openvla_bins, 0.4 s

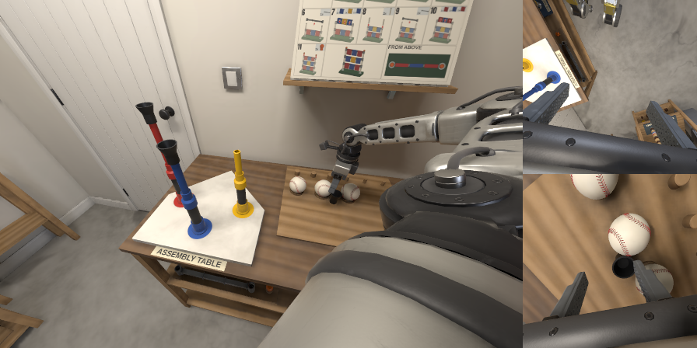R 279 37 667, -4 75 66, 50 -56 66, 65. L -302 23 -9, 0 76 64, -73 44 -52, 110. Base. Head -43 40. Camera 582, 0 -77 -64

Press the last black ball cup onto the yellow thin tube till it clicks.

149 143 147 127 129 127 151 128 128 128 128 128 128 255 128 128 128 128 128
